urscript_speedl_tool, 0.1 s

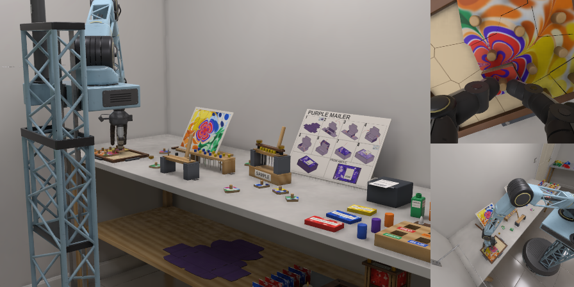R -479 531 2702, 0 100 0, -26 0 97, 7, tips 0 -16 176, 30 95 176, 0 15 178, -30 95 176. Camera 583, 0 19 98, 100 0 0

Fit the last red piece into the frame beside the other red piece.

speedl(in_tool([-0.004, 0.001, 0.012, 0.00, 0.00, -0.13]), a=5)
rq_move(255)
set_thumb([0.000, 0.000, 0.000])
set_index([0.000, 0.000, 0.000])
set_middle([0.000, 0.000, 0.000])
set_ring([0.000, 0.000, 0.000])
